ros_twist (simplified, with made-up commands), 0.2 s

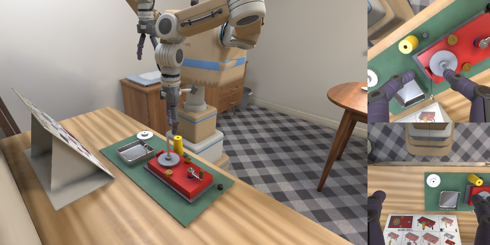R 284 4 337, 0 0 -100, 0 100 0, 126, tips 0 -74 146, 0 74 147. L 388 263 167, 0 0 -100, 47 88 0, 43, tips 0 30 146, 0 -29 147. Base. Camera 801 765 522, -60 -65 -47, -73 68 0

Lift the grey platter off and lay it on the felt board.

right_twist: {linear: {x: 0.000, y: 0.000, z: 0.000}, angular: {x: 0.00, y: 0.00, z: 0.00}}
right_gripper: {position: 0.126}
right_thumb: {thumb_x: 0.000, thumb_y: 0.000, thumb_z: 0.000}
right_index: {index_x: 0.000, index_y: 0.000, index_z: 0.000}
left_twist: {linear: {x: 0.125, y: 0.069, z: -0.046}, angular: {x: -0.03, y: 0.02, z: 0.00}}
left_gripper: {position: 0.043}
left_thumb: {thumb_x: 0.000, thumb_y: 0.000, thumb_z: 0.000}
left_index: {index_x: 0.000, index_y: 0.000, index_z: 0.000}
cmd_vel: {linear: {x: 0.000, y: 0.000}, angular: {z: 0.00}}
